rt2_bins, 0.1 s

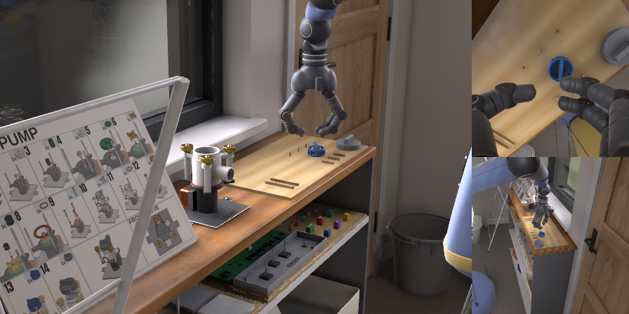R 630 -215 928, -1 0 -100, -71 -70 0, 30, tips 0 -31 159, 15 22 160, -15 22 160. Camera -174 1274 1427, 54 -78 -32, -82 -57 0

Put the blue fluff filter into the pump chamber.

0 128 123 126 128 128 129 216 128 130 128 128 128 128 128 128 128
